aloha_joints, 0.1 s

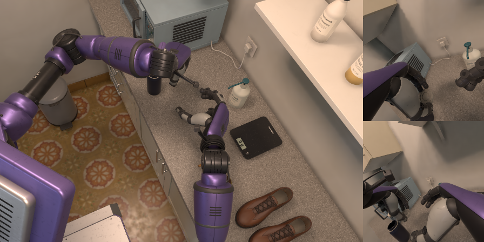R joints 68 5 -52 87 55 -52 74, 802 293 231, -20 86 -47, 97 23 0, 110, tips 26 14 218, 42 149 220, 11 150 219, -17 70 115, -37 68 104. L joints 88 47 -64 106 45 -117 84, 811 464 205, 4 9 -100, -69 -71 -9, 54, tips 26 -39 217, 42 -118 219, 11 -121 219, -17 -75 98, -39 -74 89. Torso joints 414. Camera 380 -247 1344, 27 38 -88, 90 -43 8
[1.536, 0.812, -1.109, 1.847, 0.786, -2.042, 1.458, 0.32, 0.026, -0.039, 0.217, 0.042, -0.118, 0.219, 0.011, -0.121, 0.219, -0.017, -0.075, 0.098, -0.039, -0.074, 0.089, 1.189, 0.081, -0.913, 1.517, 0.963, -0.901, 1.295, 0.65, 0.026, 0.014, 0.218, 0.042, 0.149, 0.220, 0.011, 0.150, 0.219, -0.017, 0.070, 0.115, -0.037, 0.068, 0.104, 0.414]

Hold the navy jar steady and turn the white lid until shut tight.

[1.670, 0.825, -1.270, 1.824, 0.887, -2.033, 1.591, 0.23, 0.030, -0.076, 0.208, 0.040, -0.100, 0.214, 0.010, -0.104, 0.214, -0.018, -0.075, 0.098, -0.038, -0.074, 0.089, 1.173, 0.061, -0.926, 1.508, 0.930, -0.886, 1.309, 0.65, 0.027, 0.014, 0.218, 0.042, 0.150, 0.220, 0.011, 0.150, 0.220, -0.017, 0.071, 0.116, -0.037, 0.068, 0.104, 0.419]
